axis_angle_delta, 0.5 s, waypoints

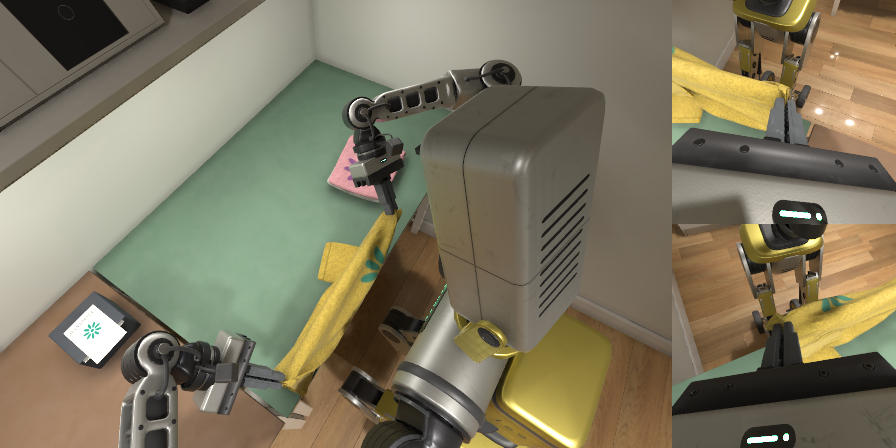R 286 -165 973, -64 32 -70, 19 95 26, 2. L 273 240 952, -61 -37 -70, -27 93 -26, 3. Base. Camera 137 228 1595, 31 -41 -86, -81 -58 -2

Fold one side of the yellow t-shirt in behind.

right position: -2.7 -0.2 -0.6; gripper: 0.0
left position: -1.8 -0.1 -0.7; gripper: 0.0
base: 0.0 0.0 0.0
